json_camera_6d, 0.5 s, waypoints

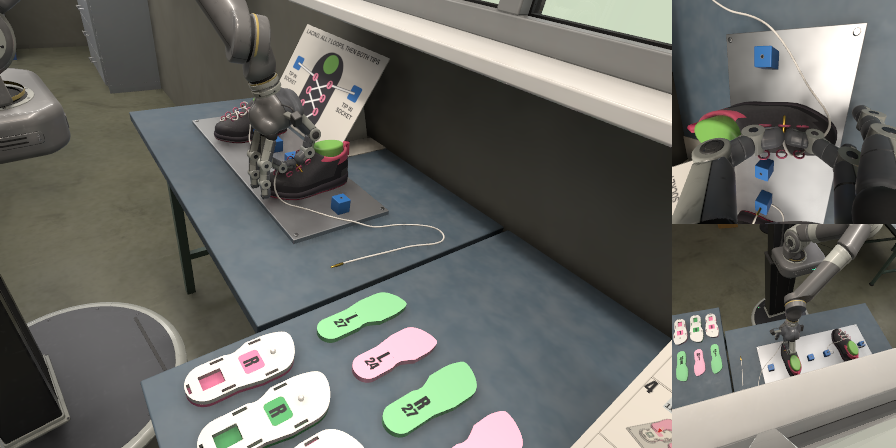R -89 -134 929, 26 73 63, -81 52 -27, 0, tips 0 -12 158, 30 97 175, 0 10 160, -30 97 175. Base. Camera 532, 9 -81 -58
{"arm": {"position": [-0.089, -0.134, 0.929], "rotation": [0.520, 0.439, -0.733, -0.812, 0.519, -0.266], "gripper": 0.000, "thumb": [0.000, -0.012, 0.158], "index": [0.030, 0.097, 0.175], "middle": [0.000, 0.010, 0.160], "ring": [-0.030, 0.097, 0.175]}, "base": [0.000, 0.000, 0.000]}

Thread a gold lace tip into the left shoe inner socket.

{"arm": {"position": [-0.089, -0.135, 0.927], "rotation": [0.519, 0.445, -0.730, -0.812, 0.521, -0.261], "gripper": 0.003, "thumb": [0.000, -0.015, 0.158], "index": [0.030, 0.097, 0.175], "middle": [0.000, 0.013, 0.160], "ring": [-0.030, 0.097, 0.175]}, "base": [0.000, 0.000, 0.000]}
